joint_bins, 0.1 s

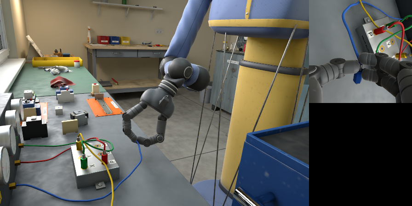R joints 18 11 -67 102 59 -74 38, 673 112 71, 62 5 -78, 69 -51 51, 0, tips 0 -13 158, 15 6 160, -15 13 160. Torso joints 892. Camera 933 648 391, -49 -81 -31, -86 51 5

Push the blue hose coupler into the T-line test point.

118 131 138 132 112 145 141 0 128 128 127 128 127 127 128 127 127 129
